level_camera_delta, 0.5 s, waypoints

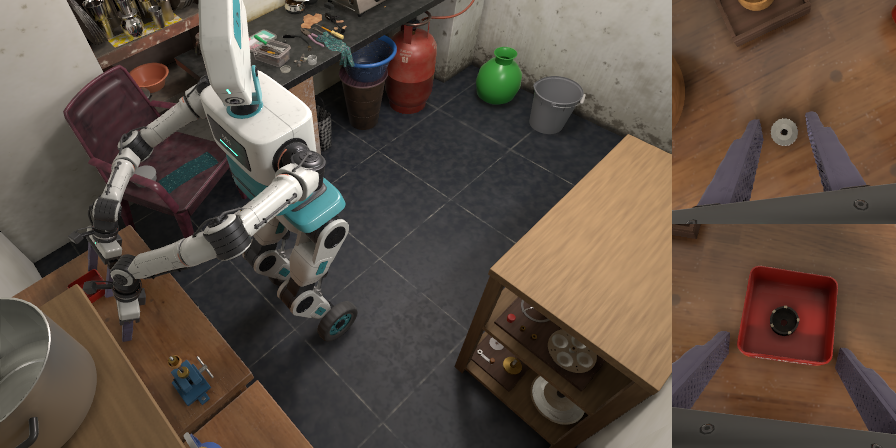R -776 1171 734, -36 87 -32, -67 0 74, 112. L -655 1174 573, -36 92 -15, -40 0 92, 46. Base. Camera 2040, -4 79 62, 100 5 0

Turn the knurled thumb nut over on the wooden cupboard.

R513455520500499500500 L501489499492505524500
